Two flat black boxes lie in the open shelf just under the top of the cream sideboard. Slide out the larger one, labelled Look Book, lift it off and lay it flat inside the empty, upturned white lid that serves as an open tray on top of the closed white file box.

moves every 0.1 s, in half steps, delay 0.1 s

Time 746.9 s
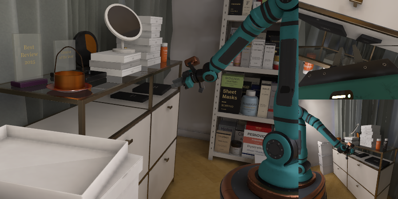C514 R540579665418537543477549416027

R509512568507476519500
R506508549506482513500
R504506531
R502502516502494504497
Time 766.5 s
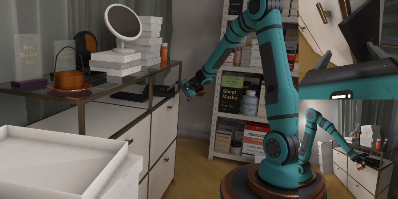C514 R546605689428564527440423522110

R526484471494498487485
R509474482498500499500
R499472490505500515472
R496476495511502531500
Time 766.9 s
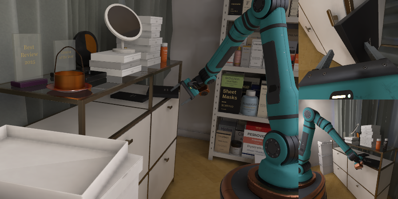C514 R548602686428564527441423523079

R494482498514502540484
R494480501518504545500
R494482501519506548490
R495482504521506549500
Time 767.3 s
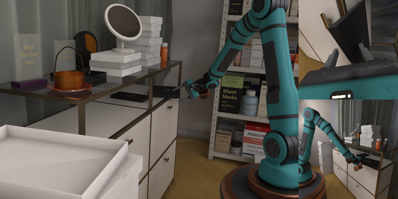C514 R547600686416544532459410517053

R495482504521506549495
R494484506520506546500
R492486505519504544497
R492488505517504540500
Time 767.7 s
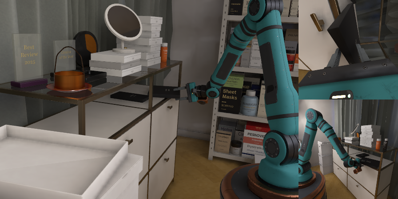C514 R546598687410520538482402508045

R493490503515504536500
R494492501510504528500
R497494501509502520500
hold
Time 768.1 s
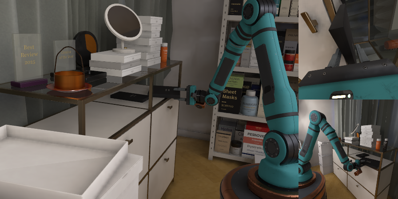C514 R545598688409503540497400502045

hold
R501496498502500504500
hold
hold
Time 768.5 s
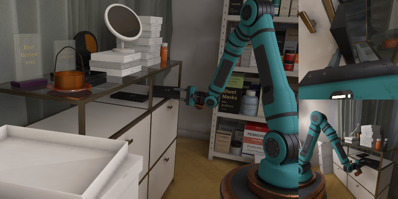C514 R545597688409500541500400500045

hold
R499498497500500500460
R501498498500500500460
R501498498500500500467
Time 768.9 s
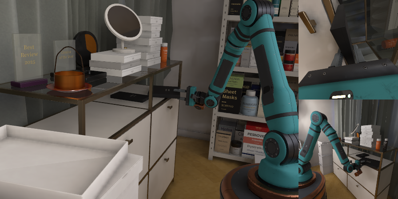C514 R545597688409500541500400500022

R501498498
R501496498
R502484497
R504468498
R505456496
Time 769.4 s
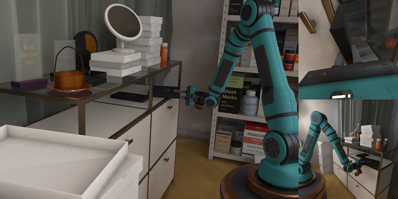C514 R545596688409500541500400500021

R505452496
R504464498
hold
R501488498
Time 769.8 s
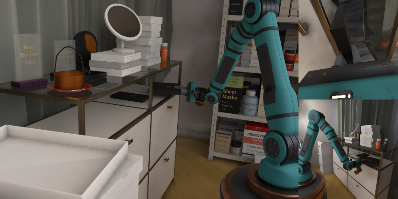C514 R545591687409501541500400500021

hold
hold
hold
R506480476499504497500
R511464450498508492500
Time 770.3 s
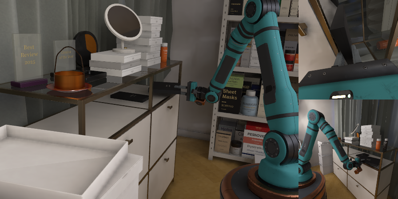C514 R545591687409500541500400500021

R518442417498514484500
R524430394498516477500
R528420380497518475500
R530416374496518473500
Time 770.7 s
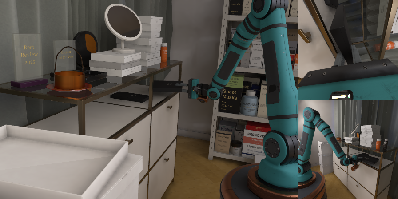C514 R547583676412509547491400502021

R532414370497518475500
R531416368497518475500
R532418366497518475500
R532418363496518476500
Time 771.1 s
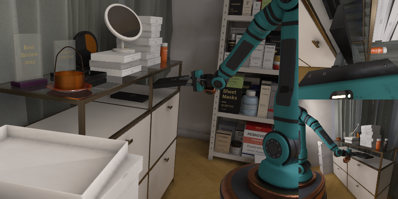C514 R551571657419522555478403506021

R533420362496514476500
R532420359497512479500
R532422359498508482500
R528424358498504484500
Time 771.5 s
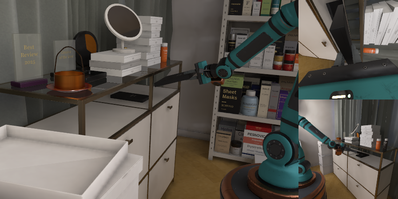C514 R556559636428533561466406511021

R524428356497500486500
R519430353498494489500
R513434351498488492500
R507436350501482496500
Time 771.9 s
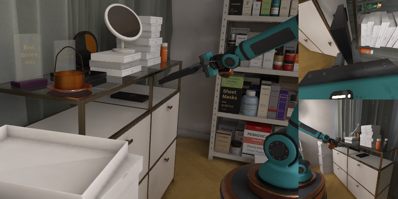C514 R559548615431540560459410513021

R498438346501474498500
R490440343502468501500
R480442339501462503500
R475444336499458504500
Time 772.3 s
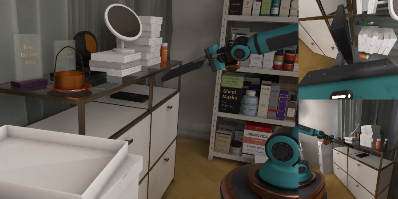C514 R559539592425541552456410507021

R467448335498454506500
R460450333500450507500
R452456332500448507500
R444462333499446504500
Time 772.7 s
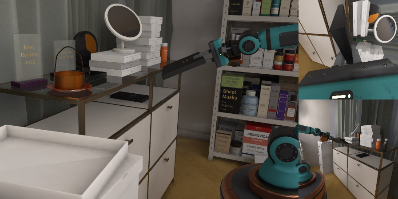C514 R554532568414539534458410498021

R437468333499448504500
R432470334498448503500
R429474334499450502500
R428478336499452502500
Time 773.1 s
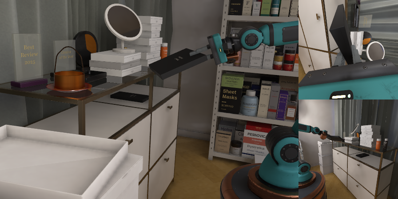C514 R545527544408538510461409488021

R428480336501454503500
R428482336501456503500
R429484337502458501500
R429484337500460500500
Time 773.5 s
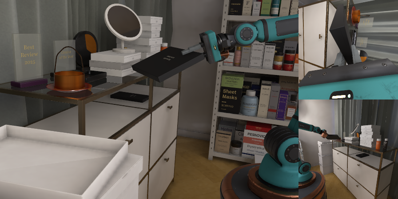C514 R534524521408538488465409479021

R428488339500462500500
R428490339500464500500
R426494342503466499500
R425496344503468499500
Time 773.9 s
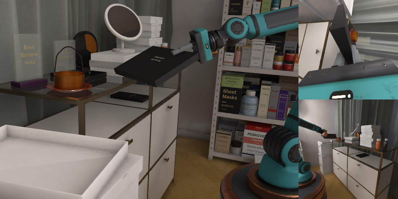C514 R523523498413540471468409472021

R423500347503470499500
R422502349503472499500
R420506352504472498500
R417510353504474498500
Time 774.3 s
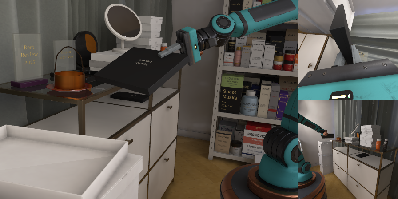C514 R512524475419541458472410466021

R415514356504474498500
R411518358501476498500
R411522361501476498500
R409524365501476498500
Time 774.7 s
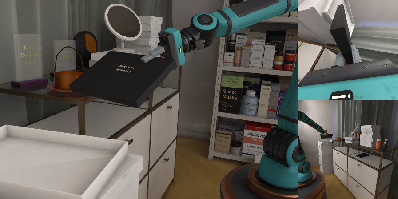C514 R499526454427544448475412460021

R408528366503476499500
R406532370500476500500
R405536371500476500500
R404538373499476502500
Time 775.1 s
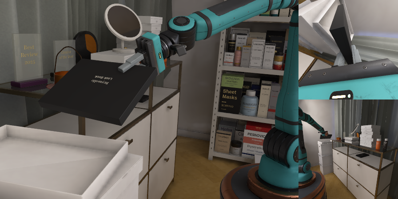C514 R485531434435546440479413456021

R406538377499476502500
R409538383498476503500
R420534395498480503500
R431530412498482503500
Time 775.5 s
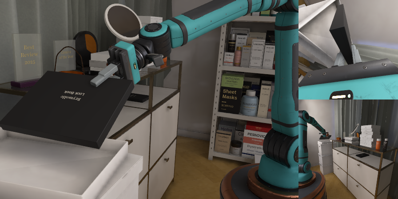C514 R472536415443545431485412454021

R445522433498488503500
R458518454499492502500
R474512474
R487504487499498502500
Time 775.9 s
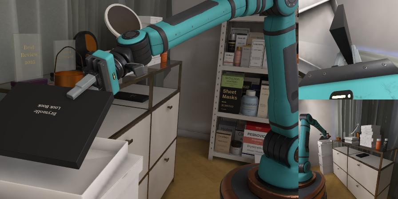C514 R463540405448544427489412454021

hold
hold
hold
R502496501497500501500
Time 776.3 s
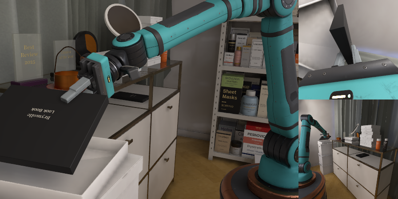C514 R462541404448544427490412454021

hold
hold
hold
R501518498500500500500
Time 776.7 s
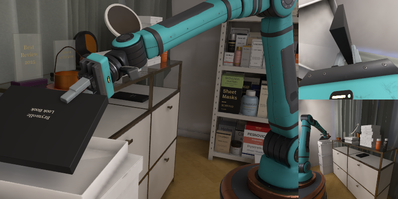C514 R462541404448544427490412455021

R499540494
R498560492
R498566492
R500560493
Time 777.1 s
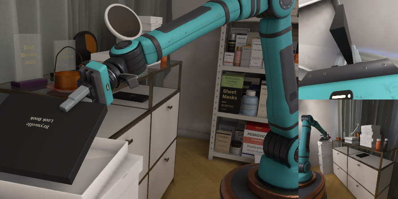C514 R462548402448544427489412454021

R501548496
R501530498
R503514499500500500507
hold
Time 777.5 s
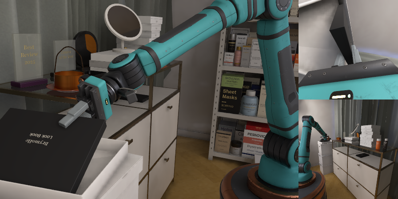C514 R461555402448544427489412455021

R503500502500500500510
R502498501
R503496499503500499508
R503500499507496493500
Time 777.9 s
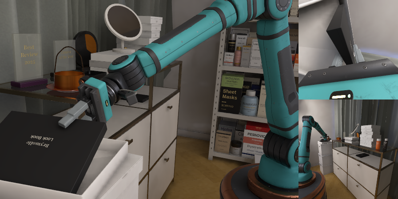C514 R461555402448544427489412454040

R507508500514492485506
R509518501521488478500
R509524501528484475507
R509528504531484475500
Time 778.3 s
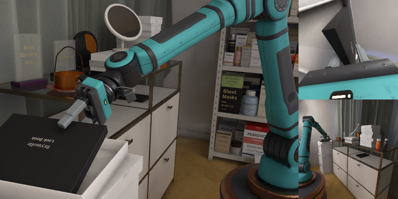C514 R462557401457555428484417446053

R508530505534484474506
R510532507535484475500
R509532508537486476507
R509530508539486477500
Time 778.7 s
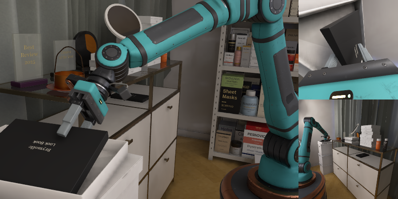C514 R463563402471571436479430432066

R509528508539486477505
R509528508537486479500
R509526508538488482504
R507522507533488486500
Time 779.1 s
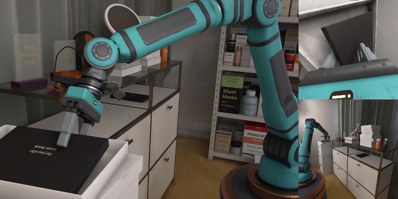C514 R464567403484585450477447418075

R507516507528490490500
R507510512519492493500
R507504519510496495503
R508498524
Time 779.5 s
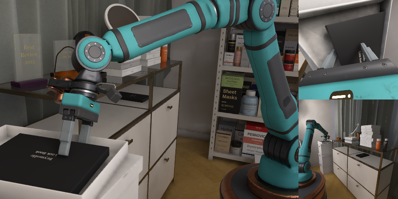C514 R465570404490591460479459411078

R507496526
R506496520
hold
hold
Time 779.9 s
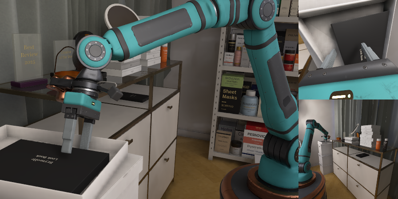C514 R466570407491591460479459411078

hold
R503496502
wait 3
R503496502
R505496503
hold
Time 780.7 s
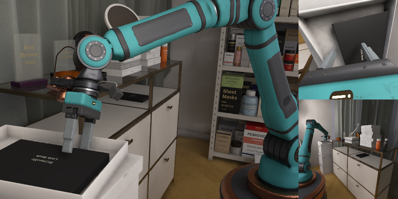C514 R466570408491591460479459411078

hold
hold
R504472505
R506446509501500503503
R521420519
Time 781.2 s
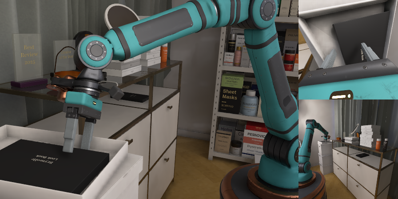C514 R466569408491591460478459411078

R536408528
R553410537
R561418542500500500503
R561432542
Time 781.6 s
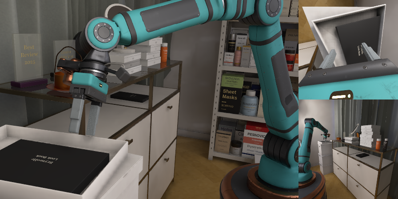C514 R471556412490591461479459411084

R556444539
R544456531
R534468522
R520480513
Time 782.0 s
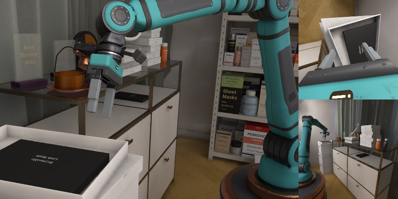C514 R479548417490591461479459411084

hold
hold
R503496502
hold
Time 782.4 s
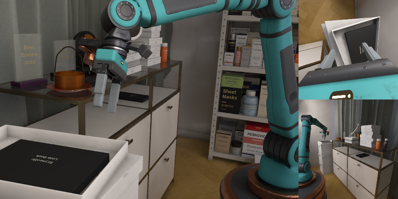C514 R481547418490591461479459411084

hold
hold
hold
hold
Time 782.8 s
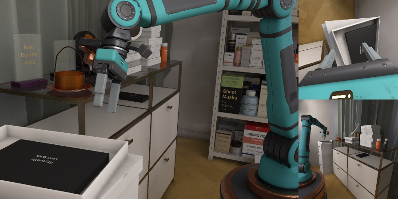C514 R481547418490591461479459411084

hold
hold
hold
hold
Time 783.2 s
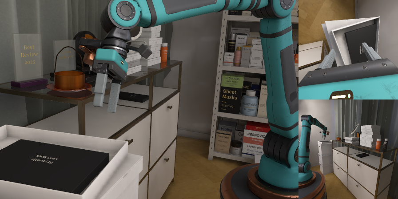C514 R481547418490591461479459411084

done
